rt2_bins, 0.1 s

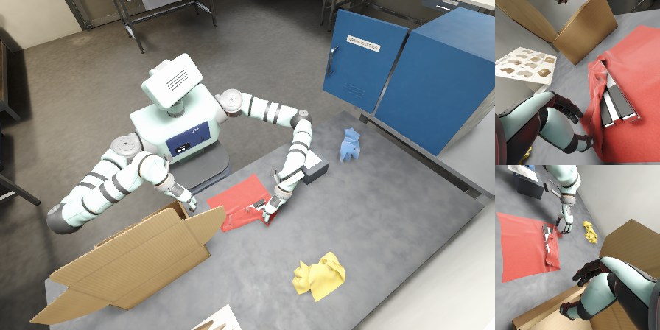R 390 -138 183, -15 -8 -99, 87 47 -17, 40, tips 12 13 105, 18 65 106, 3 65 105. L 536 119 30, 0 -1 -100, -28 96 -1, 32, tips 13 -17 105, 18 -62 105, 3 -61 106. Base. Camera 884 -138 925, -54 28 -79, 54 84 -7

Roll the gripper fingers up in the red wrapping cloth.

0 128 128 128 128 128 128 129 128 128 128 128 128 128 128 128 128 128 128 125 128 128 129 152 128 128 128 128 128 128 128 128 128 128 128 128
